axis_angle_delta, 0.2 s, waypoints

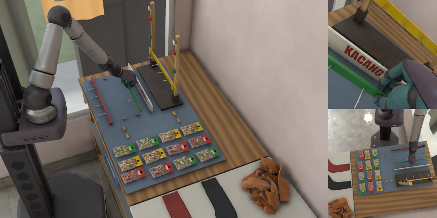R 473 301 77, 0 2 -100, 97 24 0, 1, tips 15 39 124, 23 55 125, 6 55 126, -9 41 57, -21 41 52. Base. Camera 360 -1272 1501, 14 69 -72, 98 -18 1

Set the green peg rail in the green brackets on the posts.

position: 3.6 0.6 5.2; rotation: 0.69 0.16 0.71 4.9; gripper: 0.0; thumb: 0.2 1.8 -0.7; index: -0.2 -0.9 -0.4; middle: 0.0 -0.9 -0.4; ring: -0.1 0.1 -0.1; little: 0.0 0.0 0.0
base: 0.0 0.0 0.0
